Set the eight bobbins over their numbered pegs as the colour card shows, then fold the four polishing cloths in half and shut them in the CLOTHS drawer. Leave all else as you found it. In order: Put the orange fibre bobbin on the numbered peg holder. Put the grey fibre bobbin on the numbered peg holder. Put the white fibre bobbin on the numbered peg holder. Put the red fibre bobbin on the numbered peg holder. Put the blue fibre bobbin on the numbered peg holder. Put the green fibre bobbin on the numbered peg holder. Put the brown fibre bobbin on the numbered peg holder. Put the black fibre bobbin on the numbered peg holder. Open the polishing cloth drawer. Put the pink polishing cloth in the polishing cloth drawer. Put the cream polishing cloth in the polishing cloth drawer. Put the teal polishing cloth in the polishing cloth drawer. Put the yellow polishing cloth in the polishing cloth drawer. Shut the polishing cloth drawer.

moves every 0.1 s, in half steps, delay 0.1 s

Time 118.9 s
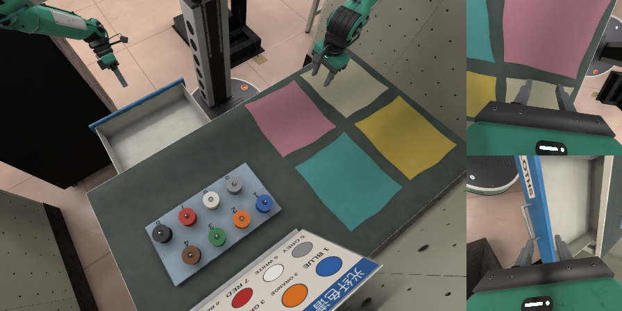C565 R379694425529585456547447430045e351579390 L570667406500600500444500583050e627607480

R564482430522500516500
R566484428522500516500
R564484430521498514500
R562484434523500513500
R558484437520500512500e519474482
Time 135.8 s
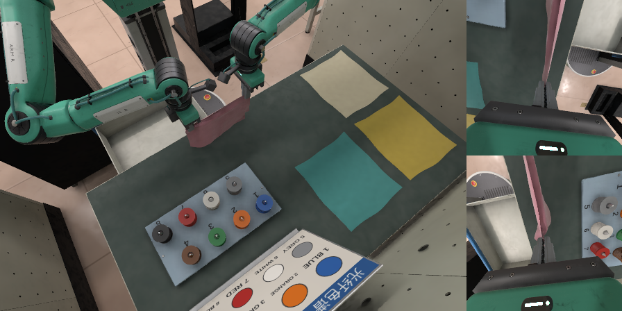C565 R457661352501600500556500417003e368625336 L502660383500600500444500583002e561605455

hold
hold
hold
hold
L496498501
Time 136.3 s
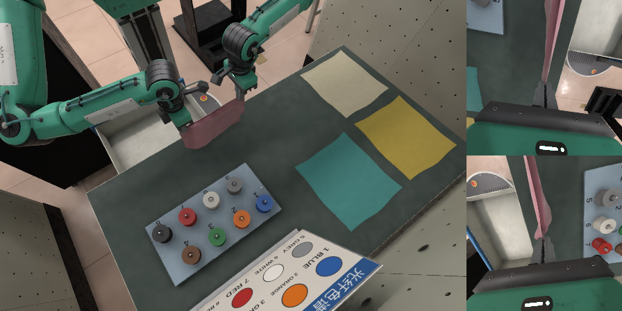C565 R454661351500600500556500417003e364625335 L499661382500600500444500583002e557605454

hold
hold
hold
hold
hold
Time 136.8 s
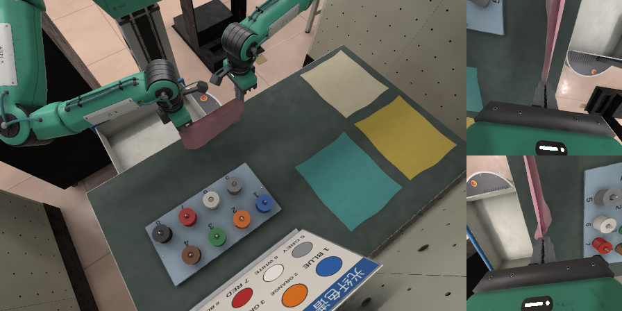C565 R453661351500600500556500417003e364625335 L498661382500600500444500583002e557605454

hold
hold
R488498504e491492495 L488498504
R477498506e478484492 L477498506
R462500507e465476487 L462500507
